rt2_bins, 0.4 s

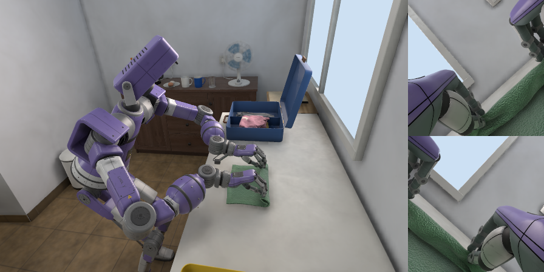R 645 -95 48, 69 1 -73, 71 17 68, 0, tips 15 39 124, 21 53 126, 4 51 126, -13 47 122. L 641 67 47, 69 1 -73, -72 16 -68, 0, tips 16 -37 125, 22 -52 126, 6 -52 126, -13 -47 122. Base. Camera 631 -801 690, -24 84 -49, 97 23 -7

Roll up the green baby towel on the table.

0 118 128 125 128 121 128 255 128 128 128 128 128 128 128 128 128 128 128 128 118 128 127 128 120 128 255 128 128 128 128 128 128 128 128 128 128 128 128 128 128 128
